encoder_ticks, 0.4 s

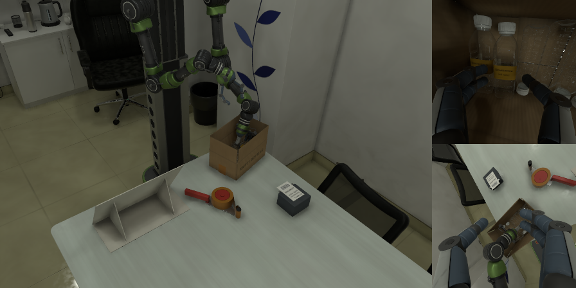R joints -25 7 124 22 -70 137, 553 27 1210, 51 15 -85, -35 -87 -36, 54, tips 0 -36 146, 12 35 146, -12 35 147. L joints -4 3 75 30 -69 102, 479 167 831, -5 16 -99, 29 -94 -17, 58, tips 0 40 145, 12 -36 146, -12 -35 147. Torso joints 801. Base. Camera 1751 -889 2131, -65 44 -62, 55 84 2
1767,2130,3464,2301,1255,3603,54,0,-36,146,12,35,146,-12,35,147,2008,2087,2899,2391,1260,3210,58,0,40,145,12,-36,146,-12,-35,147,801,0,0,2048

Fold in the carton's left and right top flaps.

1767,2130,3464,2301,1255,3603,54,0,-37,146,12,35,146,-12,35,147,1983,2069,3095,2364,1116,3322,54,0,36,146,12,-36,146,-12,-35,147,801,0,0,2048
